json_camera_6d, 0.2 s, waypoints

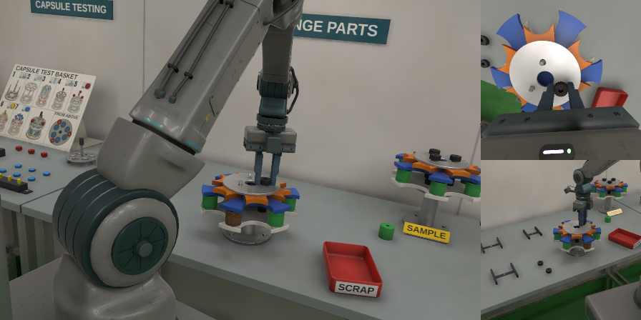R 58 45 953, -9 95 31, 99 4 16, 25. Base. Camera 476, 8 -95 -30
{"arm": {"position": [0.058, 0.045, 0.953], "rotation": [-0.142, -0.315, 0.938, 0.986, 0.037, 0.161], "gripper": 0.025}, "base": [0.000, 0.000, 0.000]}

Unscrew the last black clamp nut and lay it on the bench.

{"arm": {"position": [0.057, 0.042, 0.952], "rotation": [-0.622, -0.297, 0.724, 0.778, -0.129, 0.615], "gripper": 0.000}, "base": [0.000, 0.000, 0.000]}
